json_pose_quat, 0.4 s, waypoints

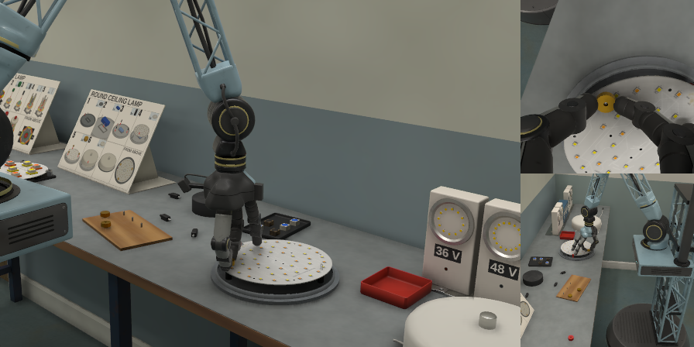R 460 -224 60, 0 0 -100, 92 39 0, 17, tips 0 -23 176, 30 101 173, 0 17 177, -30 102 173. Camera -480 -1001 570, 77 58 -27, 61 -80 2
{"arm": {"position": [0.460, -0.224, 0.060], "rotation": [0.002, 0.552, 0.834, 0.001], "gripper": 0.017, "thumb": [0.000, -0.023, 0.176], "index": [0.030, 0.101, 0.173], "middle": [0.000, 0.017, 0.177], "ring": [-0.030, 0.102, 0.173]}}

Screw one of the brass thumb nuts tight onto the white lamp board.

{"arm": {"position": [0.460, -0.225, 0.060], "rotation": [0.002, 0.860, 0.510, 0.000], "gripper": 0.002, "thumb": [0.000, -0.012, 0.172], "index": [0.030, 0.095, 0.176], "middle": [0.000, 0.002, 0.171], "ring": [-0.030, 0.094, 0.176]}}
